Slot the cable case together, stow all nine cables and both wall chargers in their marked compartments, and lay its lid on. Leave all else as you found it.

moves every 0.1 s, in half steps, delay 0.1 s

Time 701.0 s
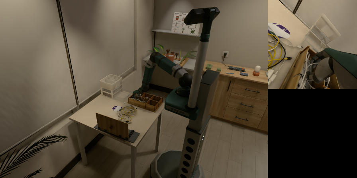C530 R508765666502600507429496570023t516533623i523577625m506566624e548631624

R504452498t499487502i500496500
R500468500
R500488500
R500500500m500501500
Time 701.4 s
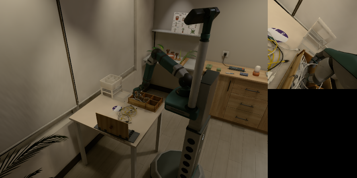C530 R508758665502600507429497570032t515524624i523571625m506570625e550623622

hold
R500494500
R500460500
R502422501
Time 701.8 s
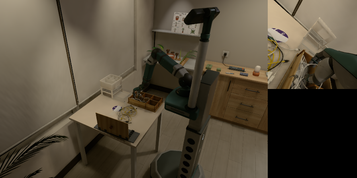C530 R508755666502600507429497570033t515523624i523571625m506571625e551620621

R511402504493504496500
R526408511484508488500
R554436527466518478500
R582464538449528468500
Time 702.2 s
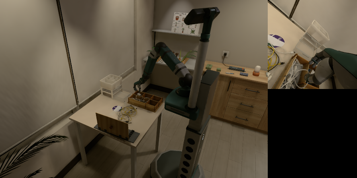C530 R512738667507600500432505573033t515523624i523571625m506571625e556608616

R601478545440536463500
R599482544441534466500
R566488529460522477500
R528496512
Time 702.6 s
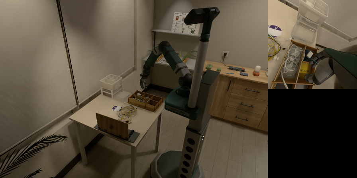C530 R532733674525587457456550575033t515523624i523571625m506571625e565609624

hold
hold
hold
hold
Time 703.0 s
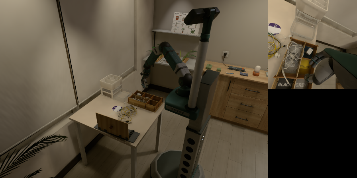C530 R533733674526586456457551574033t515523624i523571625m506571625e566609624

hold
R502502501
R501502503
hold
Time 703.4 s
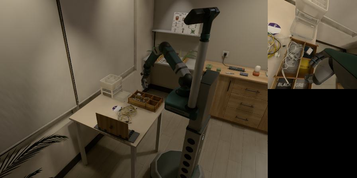C530 R533733674526586456457551574033t515523624i523571625m506571625e566610624

hold
hold
R516504468520522517500t500501500m500499500
R534508434541542533500t500503500i500498500m500497500
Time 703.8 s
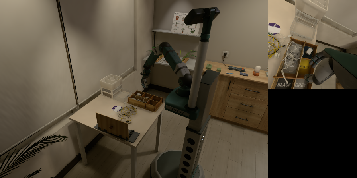C530 R533733674525587456458550575033t515523624i523571625m506571625e566610624

R545506411549552547500i500499500m500498500
R546510409546552552500t501509498i500496499m500496498
R535524423540542551500t500501500i501500500m500499500
R526538439530532543500t500504499i500498500m500497499
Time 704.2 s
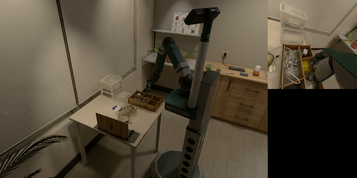C530 R541737656478597489482507598023t516529623i524568625m506567624e570599617

R510548459519516527500t500497501i500502501m500501501
R497554482t500504500i500498500m500498500
R492540498501500503500t500499500i500500501m500501500
Rt500498500i500498500m500501500
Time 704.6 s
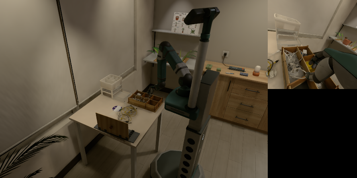C530 R541745652466594499489497599022t516530624i524568625m506566625e566608623

Rt500497501i500499500
R500500500t500498501
hold
hold
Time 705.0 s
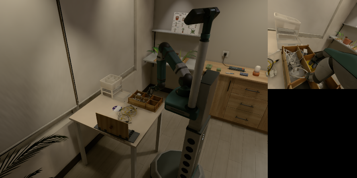C530 R541746652466594499489497599026t515527624i524567625m506567625e565611625

hold
R498498499
hold
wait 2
R495514501500498500500
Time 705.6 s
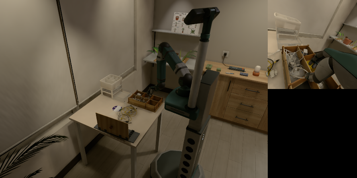C530 R541746652466594499489497599026t515526624i524567625m506567625e565610624

R489528503
R487534502500498500500
R490528501502498501500
R496516500
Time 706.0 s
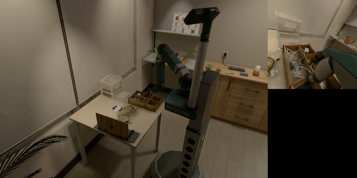C530 R539751652466594498488497599026t515527624i524567625m506567625e563615626

R498506499
hold
hold
hold
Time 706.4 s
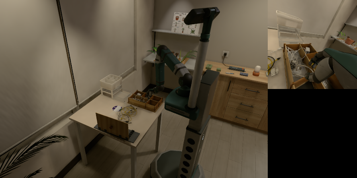C530 R538753652465594499487496599026t515527624i524567625m506567625e562617627

hold
Rt500505500i500495500m500496501
hold
Rt500505500i500495500m500495500
Rt500505500i500495500m500494500
Rt500505500i500495500m500494500
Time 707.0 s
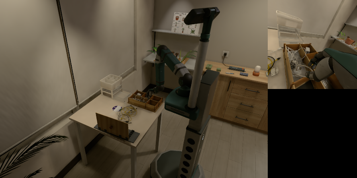C530 R538753652465594499487496599015t515532625i524562625m506562625e562617627

Rt500505500i500495500m500495500
Rt500505500i500494500m500494500
Rt500505500i500494500m500494500
Rt500505500i500494500m500494500
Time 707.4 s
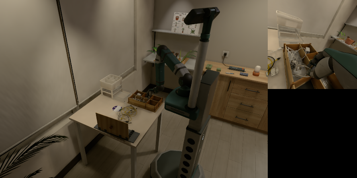C530 R538753652465594499487496599000t516539625i524554626m506554626e562617627

Rt499505500i500494499m500494499
Rt500506499i500494498m500494499
Rt500507499
Rt500506498i499497499m499497498
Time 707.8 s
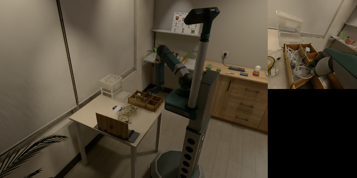C530 R538753652465594499487496599000t515540626i525549625m507550626e562617627

Rt501512496i498495499m499494497
Rt502518493i497492497m499492495
Rt502518493i497492497m499491495
Rt502519493i497492497
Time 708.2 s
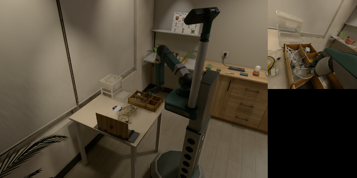C530 R538753652465594499487496599000t515541625i524548625m507549625e562617627

hold
R500498500
R500494500
R500490500
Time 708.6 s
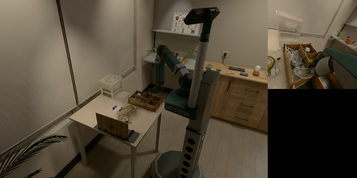C530 R538752652465594499487496599000t515541625i524548625m506548625e562617627

R500488500
R500490500
hold
hold
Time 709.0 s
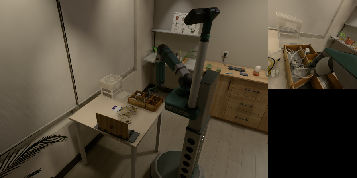C530 R538750652465594499487496599000t515541625i524548625m506548625e563615626

hold
hold
hold
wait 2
R482500511478488478500
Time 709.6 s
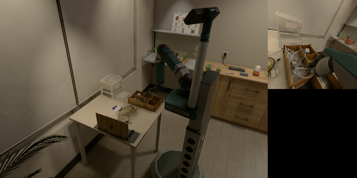C530 R538750652465594499487496599000t515541625i524548625m506548625e563615626

R466500522458474457500
R453504528463456448500
R449518528482438455500
R449532524499430467500
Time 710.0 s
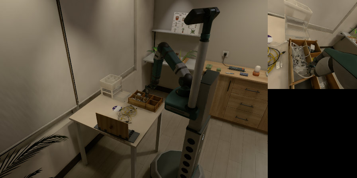C530 R532752655495597474468523592000t515541625i524548625m506548625e561612622

R454538519507434476500
R466542510515452490500
R485546503520476505500
R497548498524492514500
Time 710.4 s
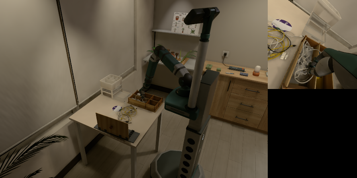C530 R525760659518597484437524574000t515542625i524549625m506548625e555620624

R503548495525498517500
R503548495524500519500
R504548493524500519500
R503534495517500515500
